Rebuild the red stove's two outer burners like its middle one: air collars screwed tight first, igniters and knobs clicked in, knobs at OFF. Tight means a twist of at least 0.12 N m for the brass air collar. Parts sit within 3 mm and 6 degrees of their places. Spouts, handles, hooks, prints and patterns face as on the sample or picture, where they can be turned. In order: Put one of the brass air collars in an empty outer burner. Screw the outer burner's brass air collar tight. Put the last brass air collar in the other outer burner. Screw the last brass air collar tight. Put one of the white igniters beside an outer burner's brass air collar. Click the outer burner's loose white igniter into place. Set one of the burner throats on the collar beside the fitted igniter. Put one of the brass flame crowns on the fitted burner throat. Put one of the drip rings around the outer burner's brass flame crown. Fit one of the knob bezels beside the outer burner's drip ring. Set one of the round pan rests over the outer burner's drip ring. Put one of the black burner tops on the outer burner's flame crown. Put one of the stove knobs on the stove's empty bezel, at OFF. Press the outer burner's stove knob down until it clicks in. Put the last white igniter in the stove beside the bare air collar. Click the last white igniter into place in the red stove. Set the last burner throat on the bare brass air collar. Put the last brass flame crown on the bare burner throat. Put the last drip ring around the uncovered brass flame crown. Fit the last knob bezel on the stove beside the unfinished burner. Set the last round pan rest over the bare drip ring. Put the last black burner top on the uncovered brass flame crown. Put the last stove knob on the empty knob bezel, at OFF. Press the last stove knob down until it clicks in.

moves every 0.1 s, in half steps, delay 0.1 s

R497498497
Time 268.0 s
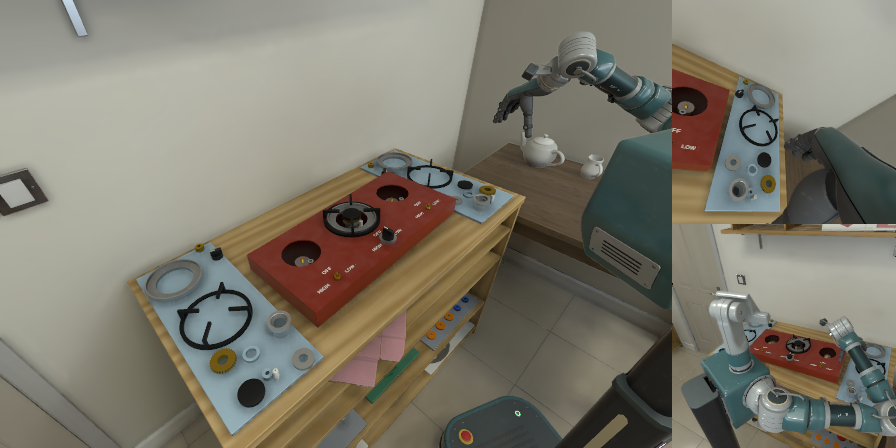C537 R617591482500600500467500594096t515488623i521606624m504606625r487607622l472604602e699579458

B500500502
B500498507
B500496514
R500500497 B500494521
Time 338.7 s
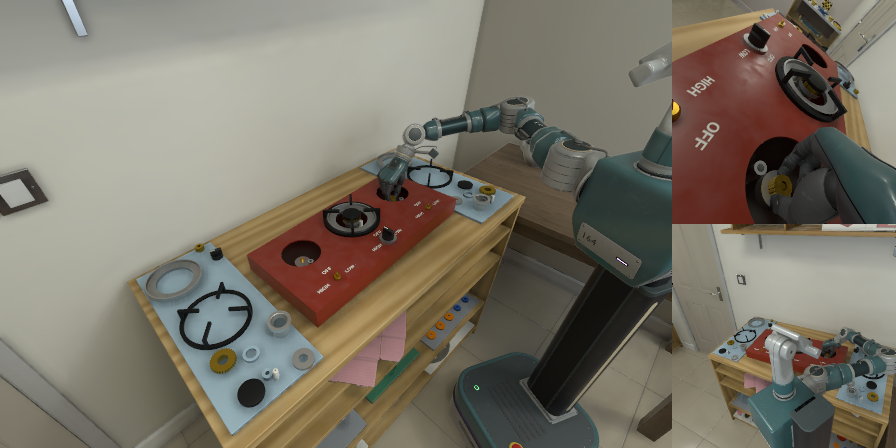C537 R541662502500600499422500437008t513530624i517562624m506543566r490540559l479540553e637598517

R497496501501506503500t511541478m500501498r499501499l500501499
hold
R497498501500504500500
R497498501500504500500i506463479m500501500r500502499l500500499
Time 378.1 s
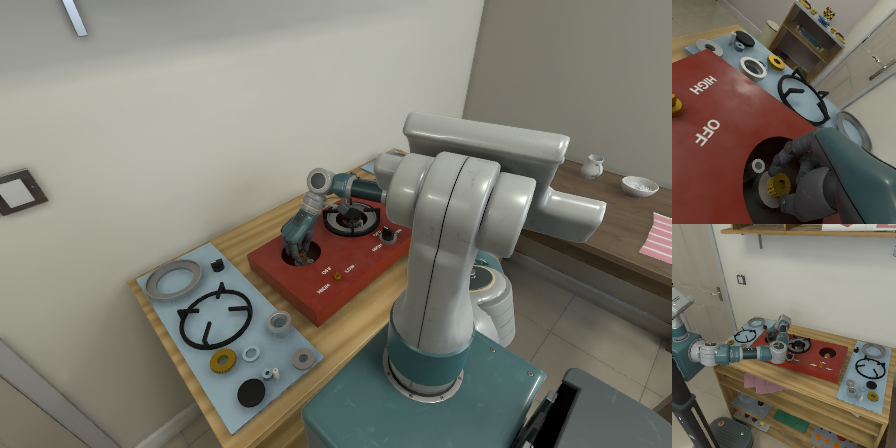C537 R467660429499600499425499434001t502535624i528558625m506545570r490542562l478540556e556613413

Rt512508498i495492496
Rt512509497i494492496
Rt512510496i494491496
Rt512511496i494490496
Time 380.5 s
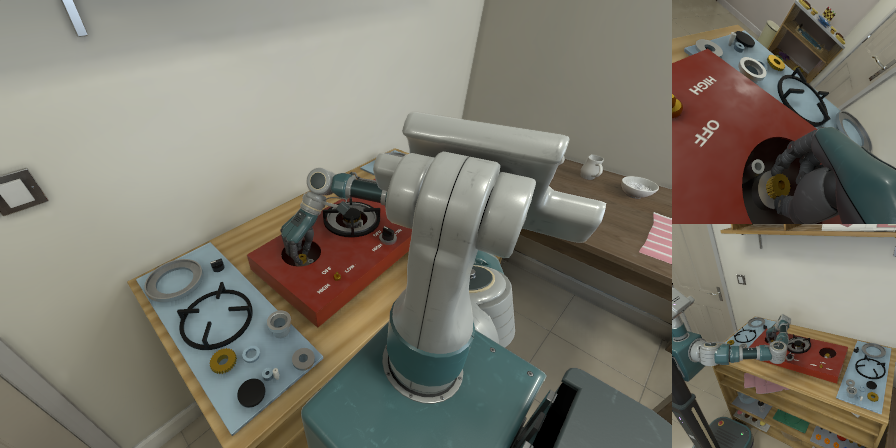C537 R467660429499600499425499434007t507530625i524561625m506545570r490542562l478540556e556613413

Rt511513496i495489496
hold
Rt504501499i497500500
Rt502498499i498503500
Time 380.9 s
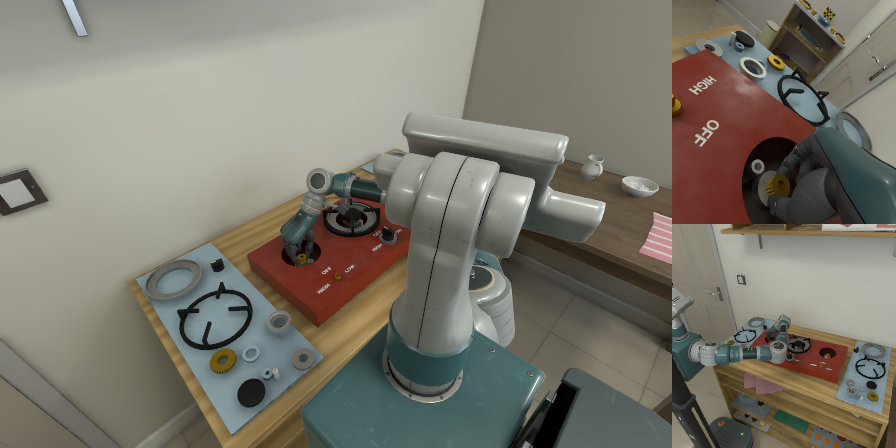C537 R467660429499600499425499434011t515528625i516563625m507545570r490542562l478540556e556613413

Rt502496499i499505500
Rt499497500i501503500
Rt492499500i507501500
Rt486503500i513497500
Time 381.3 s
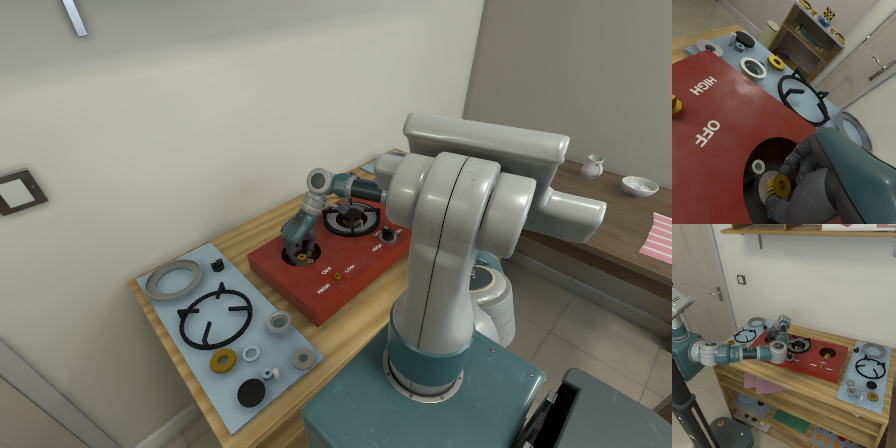C537 R467660429499600499425499434016t517525624i515568625m507545570r490542562l478540556e556613413

Rt484507500i514494500
Rt490508500i509492499
Rt500510500i501491499
Rt508513499i495488497
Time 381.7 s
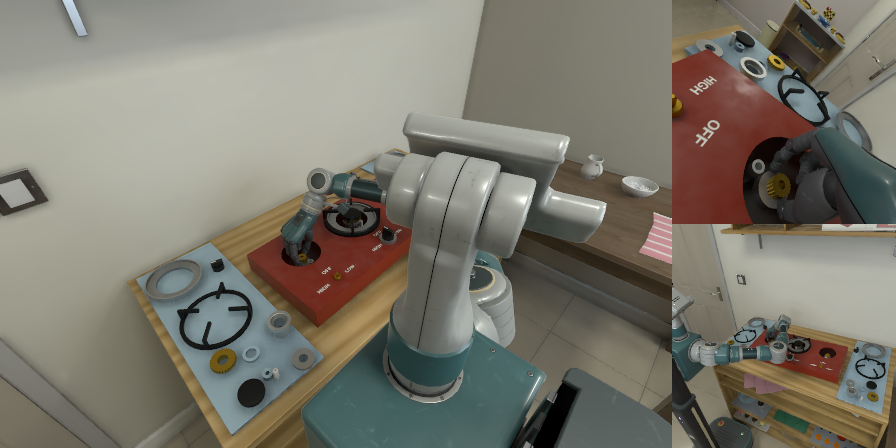C537 R467660429499600499425499434009t500530624i530562625m506545570r490542562l478540556e556613413

Rt510513498i493488496
R500500496t511508499i495491497
Rt511508499i495492497
Rt512508498i495492497
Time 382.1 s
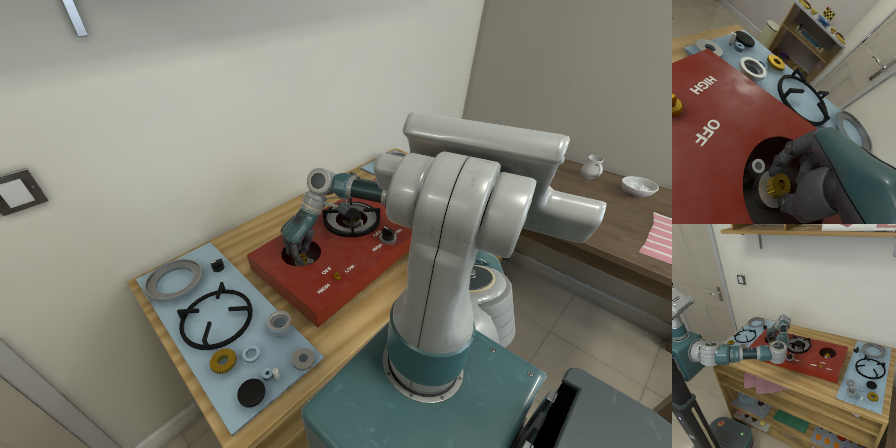C537 R467661429499600499425499434002t502534624i528558625m506545570r490542562l478540556e556613413

Rt512509497i494492496
Rt512510496i493492496
Rt512512496i493491496
Rt511513496i494490496
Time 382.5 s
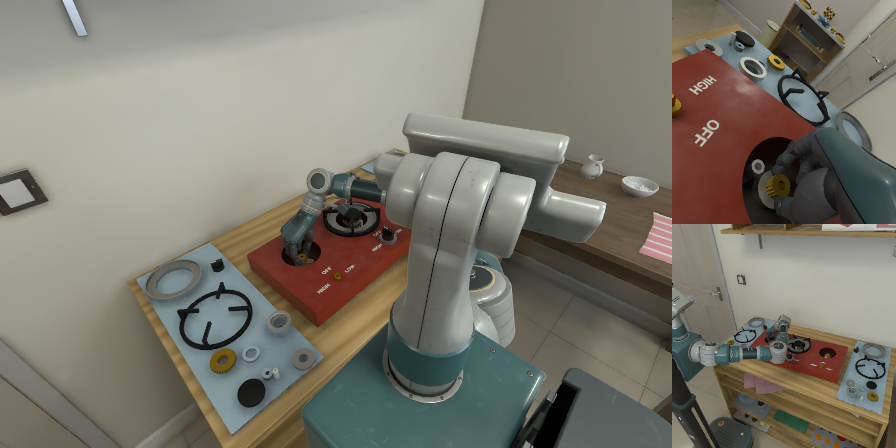C537 R467661429499600499425499434008t508530624i523561625m506545570r490542562l478540556e556613413

Rt510514496
Ri499488497
Rt503500499i499502500
Rt502496499i499504500
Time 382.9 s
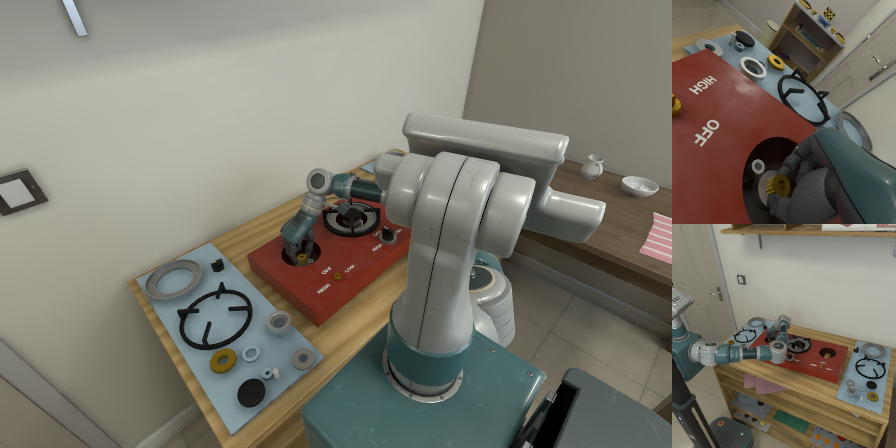C537 R467661429499600499425499434010t516528624i515563625m507545570r490542562l478540556e556613413

Rt501496500i500504500
Rt495498500i504503500
Rt488502500i511499500
Rt484506500i515495500
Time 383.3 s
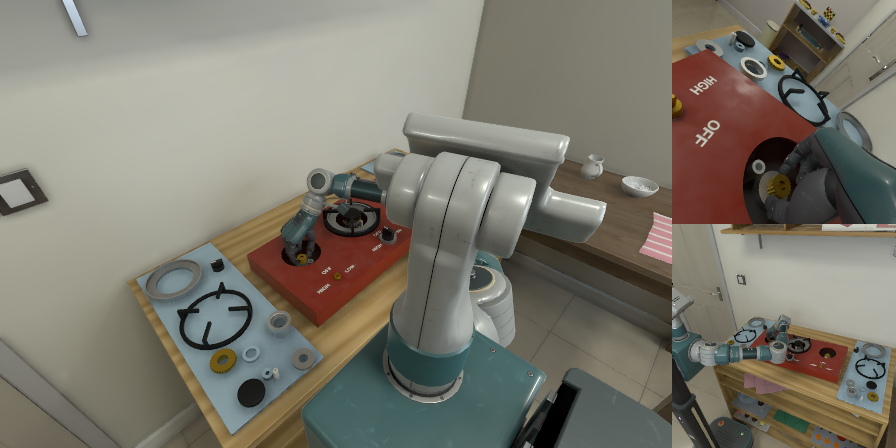C537 R467661429499600499425499434016t516525624i516568625m507545570r490542562l478540556e556613413

Rt488508500i512492500
Rt496509500i504492499
Rt504511499i496489498
Rt509513498i493487496
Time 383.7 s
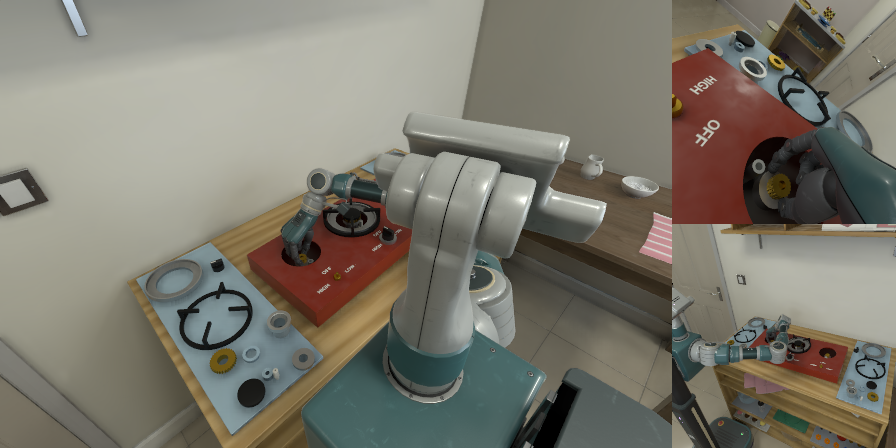C537 R467661429499600499425499434006t501532624i531561625m506545570r490542562l478540556e556613413

Rt511509499i494491497
Rt511508499
Rt512508499i495492497
Rt512510498i495492497
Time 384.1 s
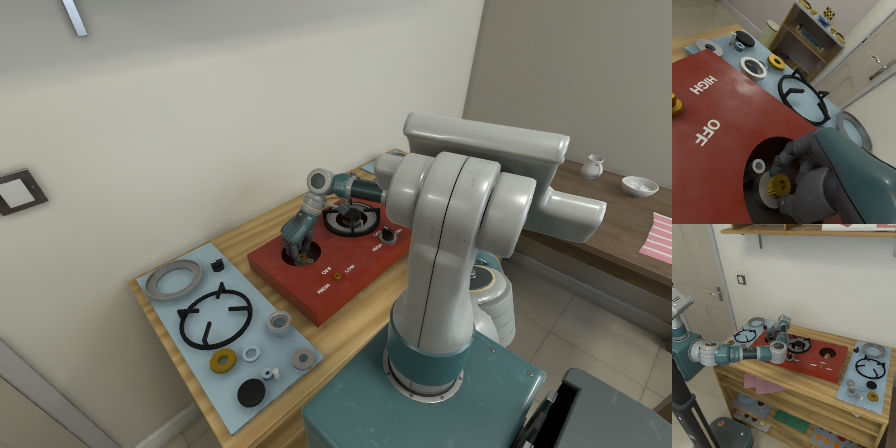C537 R467661429499600499425499434004t503532625i527558625m506545570r490542562l478540556e556613413

Rt512511497i494492496
Rt512512496i494491496
Rt511513496i494490496
Rt510514495i495488496
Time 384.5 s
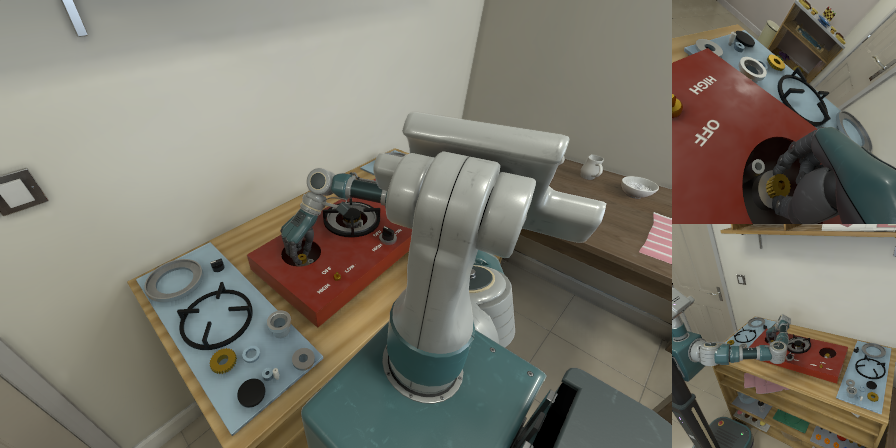C537 R467661429499600499425499434009t509529625i522562625m506545570r490542562l478540556e556613413

Rt509514495
Rt504501499i498501500
Rt502498499i500504500
Rt501496500i499505500
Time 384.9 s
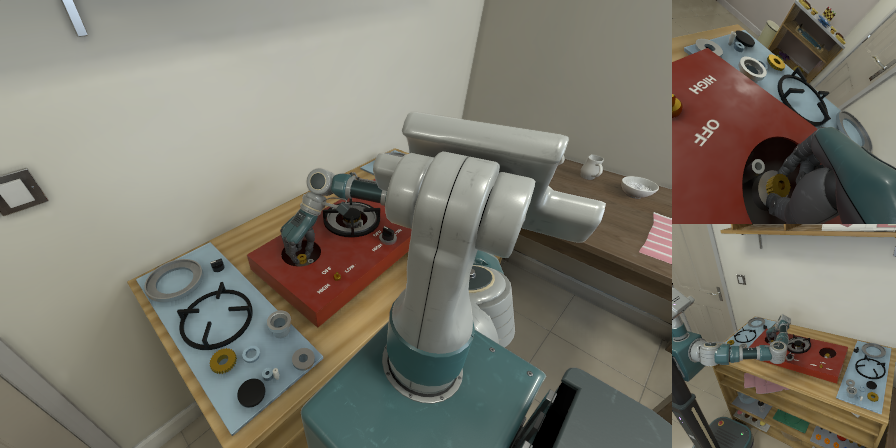C537 R467661429499600499425499434011t517528624i515564625m507545570r490542562l478540556e556613413

Rt497497500i502503500
Rt490500500i508500500
Rt485504500i514496500
Rt485507500i514493500
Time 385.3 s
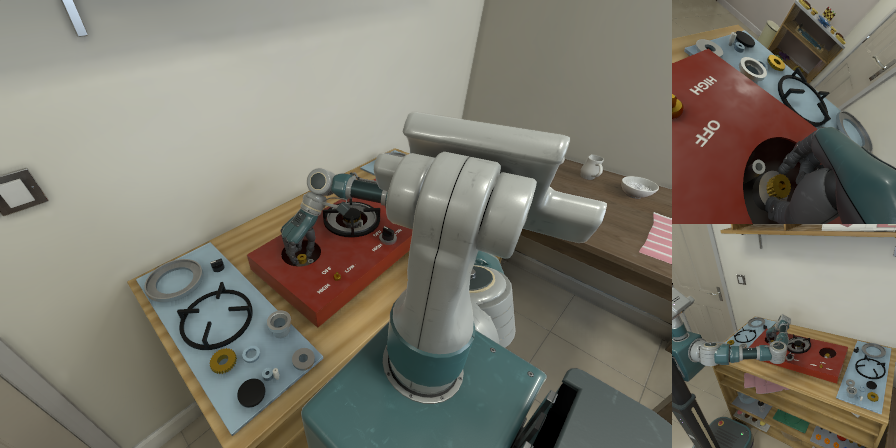C537 R467661429499600499425499434017t514525624i518568626m507545570r490542562l478540556e556613413

Rt493508500i508492499
Rt501511499i499490498
Rt509513499i494488497
Rt510513498i493488497
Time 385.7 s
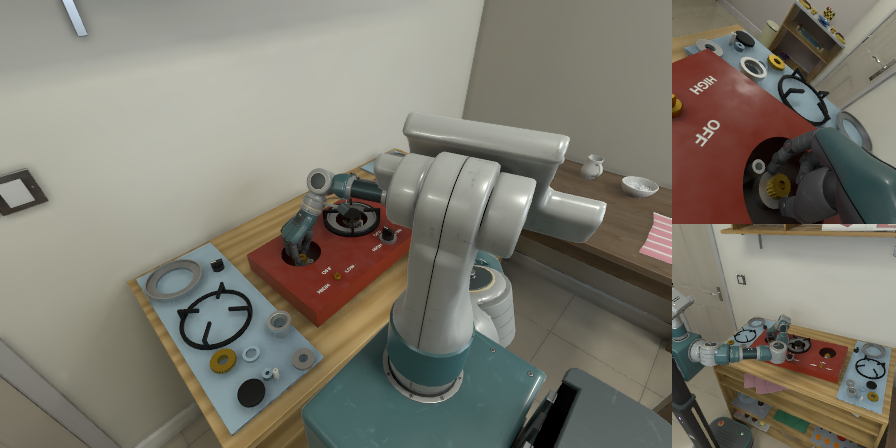C537 R467661429499600499425499434004t501533624i530559625m506545570r490542562l478540556e556613413

Rt511508499i495492497
Ri495492497
Rt512509498i494492496
Rt512510497i494492496
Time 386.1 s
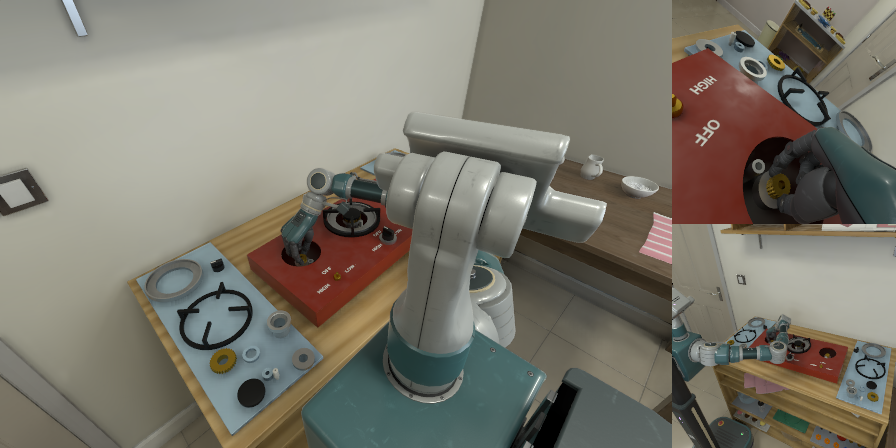C537 R467661429499600499425499434004t504532625i527558625m506545570r490542562l478540556e556613413

Rt512511496i493491496
Rt512512496i494490496
Rt511513496i495489496
Rt509514496
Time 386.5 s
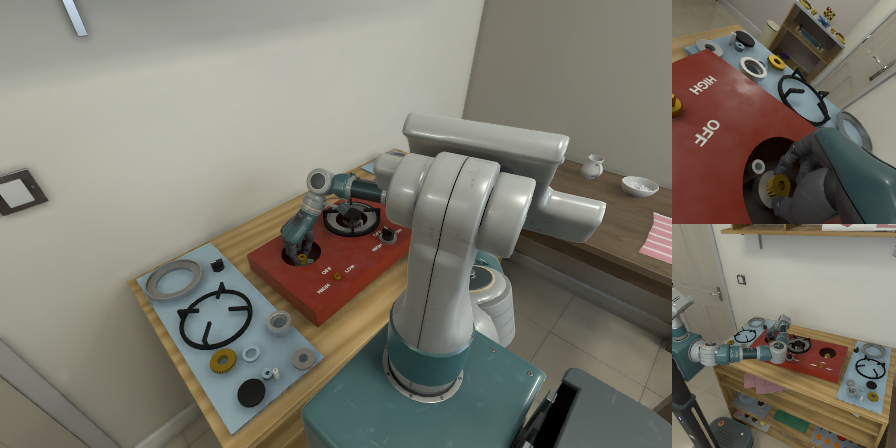C537 R467661429499600499425499434010t510529625i520562625m506545570r490542562l478540556e556613413

Rt507515495
Rt503499499i498503500
Rt502496499i498505500
Rt500497500i500505500
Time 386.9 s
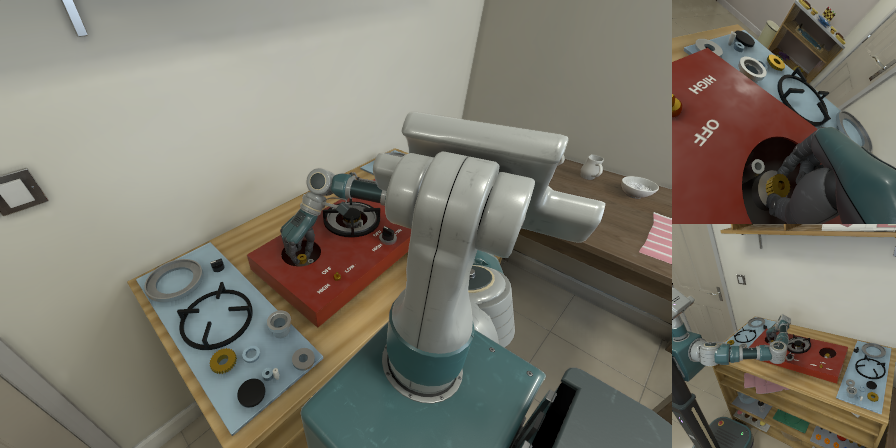C537 R467661429499600499425499434011t516528624i516564625m507545570r490542562l478540556e556613413

Rt494498500i506502500
Rt487502500i512498500
Rt484506500i515494500
Rt489508500i511493500
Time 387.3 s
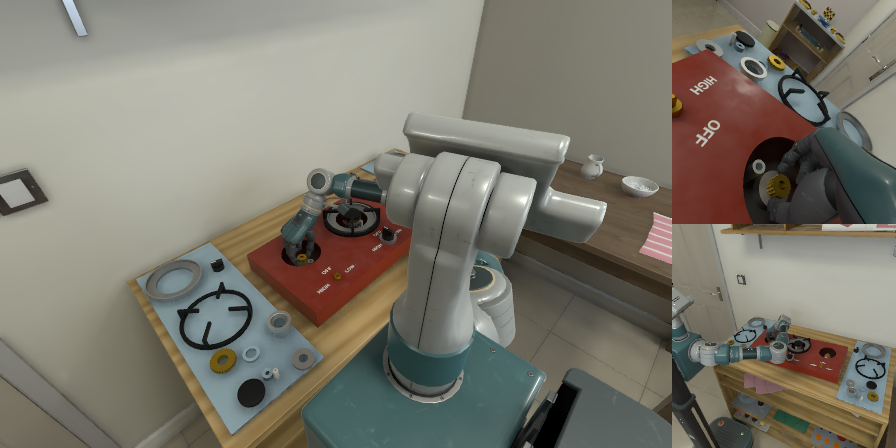C537 R467661429499600499425499434016t511525624i521567626m507545570r490542562l478540556e556613413

Rt498510500i503491499
Rt506512499i495488497
Rt509513498i492487496
Rt511509499i494492497
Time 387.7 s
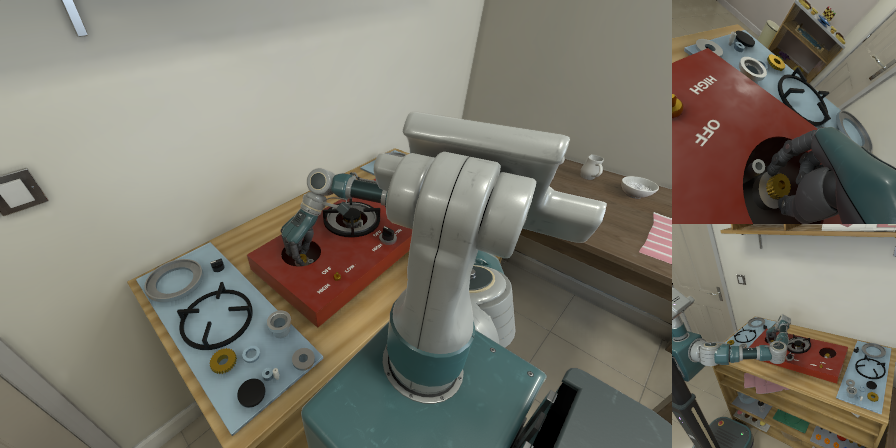C537 R467661429499600499425499434003t502533624i530557625m506545570r490542562l478540556e556613413

Rt511508499
Rt512508498i495492497
Rt512510497i495492496
Rt512511497i494491496
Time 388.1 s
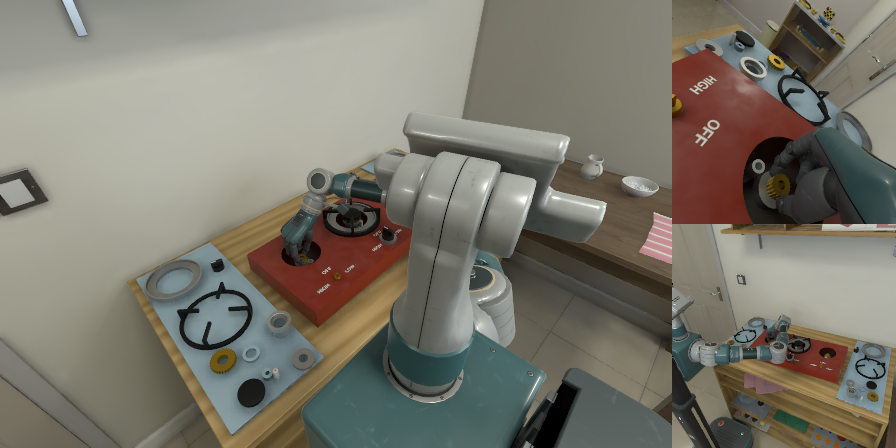C537 R467661429499600499425499434005t505532625i526559625m506545570r490542562l478540556e556613413

Rt512512496i494491496
Rt511513496i494490496
Rt510514495
Ri498488496
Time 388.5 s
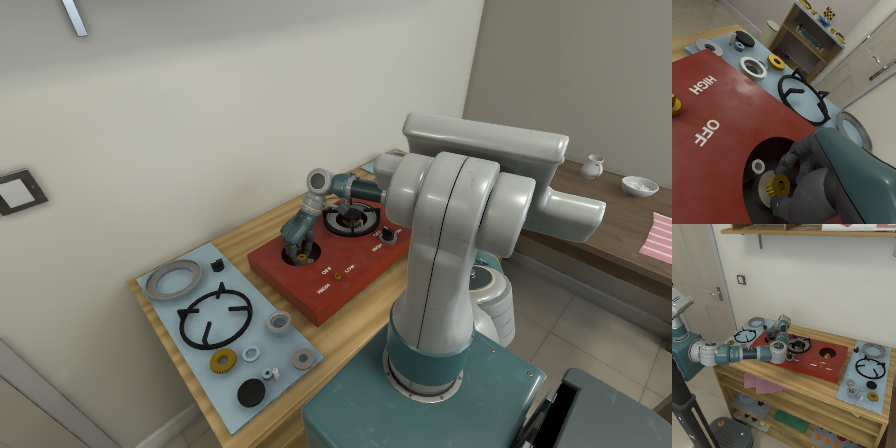C537 R467661429499600499425499434010t512529625i519563625m506545570r490542562l478540556e556613413

Rt503500499i498501500
Rt502497500i498504500
Rt501496500i499505500
Rt497498500i503503500
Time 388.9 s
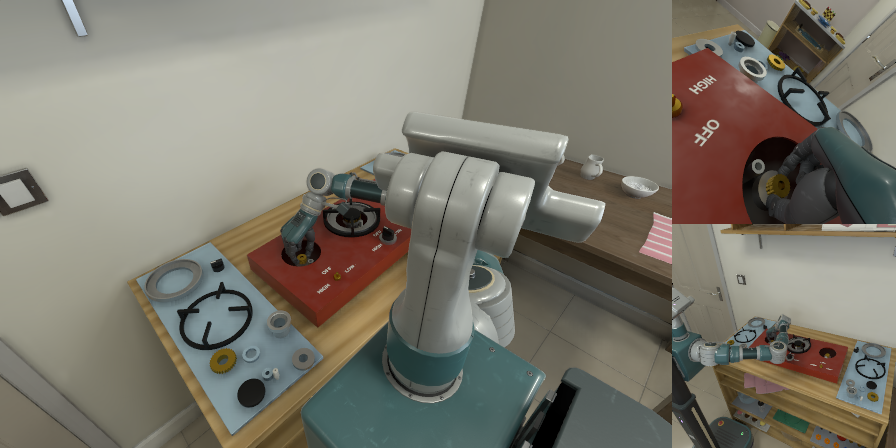C537 R467661429499600499425499434013t516527624i515565625m507545570r490542562l478540556e556613413

Rt490501500i510500500
Rt484505500i514495500
Rt486507500i513493500
Rt494508499i506492499
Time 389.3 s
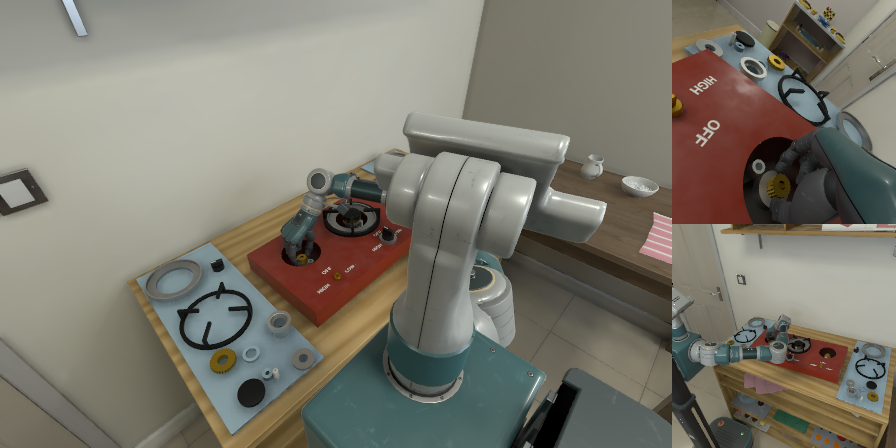C537 R467661429499600499425499434014t507526624i524566625m506545570r490542562l478540556e556613413

Rt503511499i498490498
Rt509513499i493487497
Rt512509499
Ri495492497
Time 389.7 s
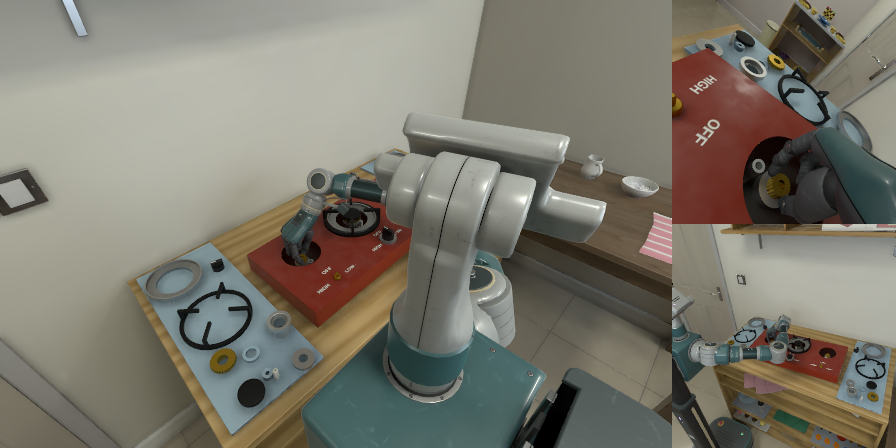C537 R467661429499600499425499434002t502534624i529557625m506545570r490542562l478540556e556613413

Ri495492496
Rt511510498i494492496
Rt512511497i494492496
R501500497t512511496i493491496
